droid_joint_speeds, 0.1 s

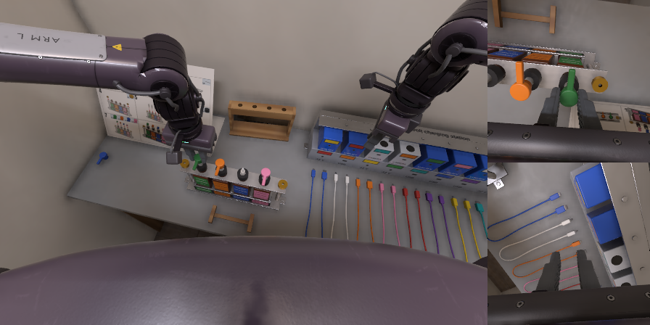R joints 126 66 -129 112 -79 11 76, 428 -335 227, 0 0 -100, 84 -55 0, 22. L joints 109 33 -116 115 -69 7 -23, 412 117 182, 0 0 -100, 22 97 0, 22. Torso joints 807. Base. Camera 119 -3 680, 48 -1 -88, -1 -100 0

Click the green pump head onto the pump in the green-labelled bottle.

[-0.02, -0.03, 0.00, -0.03, 0.01, 0.01, -0.01, 0.80, -0.07, -0.02, -0.04, -0.06, 0.05, -0.05, -0.05, 1.00, -0.002, 0.000, 0.000, 0.00]
